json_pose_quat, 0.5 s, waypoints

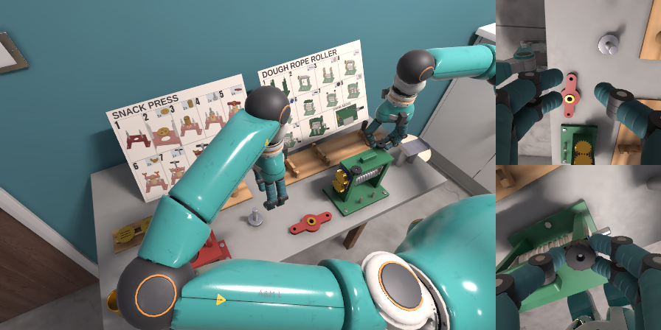R 412 -104 167, 0 0 -100, -38 -93 0, 20, tips 0 -19 146, 12 17 147, -12 18 147. L 365 283 221, -1 0 -100, 100 0 -1, 28, tips 0 23 145, 12 -22 147, -12 -22 147. Base. Camera 54 446 726, 61 -24 -75, -41 -91 -5
{"right": {"position": [0.412, -0.104, 0.167], "rotation": [0.001, -0.981, 0.193, -0.002], "gripper": 0.020, "thumb": [0.000, -0.019, 0.146], "index": [0.012, 0.017, 0.147], "middle": [-0.012, 0.018, 0.147]}, "left": {"position": [0.365, 0.283, 0.221], "rotation": [0.005, -0.707, -0.707, 0.004], "gripper": 0.028, "thumb": [0.000, 0.023, 0.145], "index": [0.012, -0.022, 0.147], "middle": [-0.012, -0.022, 0.147]}, "base": [0.000, 0.000, 0.000]}

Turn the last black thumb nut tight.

{"right": {"position": [0.414, -0.105, 0.166], "rotation": [0.005, -0.847, 0.532, -0.003], "gripper": 0.002, "thumb": [0.000, -0.003, 0.139], "index": [0.012, 0.005, 0.143], "middle": [-0.012, 0.003, 0.142]}, "left": {"thumb": [0.000, 0.024, 0.145]}}
